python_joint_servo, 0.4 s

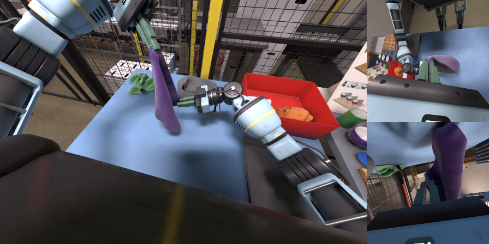R joints 82 8 -56 68 -69 60 -69, 540 122 121, -17 94 -30, -98 -18 0, 9. L joints 118 35 -63 70 133 -112 -134, 503 181 352, -46 -57 -68, -1 77 -63, 3. Torso joints 406. Base. Head 14 54. Camera 184 18 501, 56 14 -81, 25 -97 0
right.servo_j([1.425, 0.148, -0.979, 1.188, -1.200, 1.049, -1.206])
right.gripper.move(0.009)
left.servo_j([2.067, 0.617, -1.095, 1.219, 2.314, -1.962, -2.340])
left.gripper.move(0.003)
torso.move(0.406)
base.move(0.000, 0.000, 0.000)
head.move(0.251, 0.951)

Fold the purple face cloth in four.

right.gripper.move(0.004)
left.servo_j([2.068, 0.617, -1.096, 1.219, 2.313, -1.963, -2.341])
left.gripper.move(0.002)
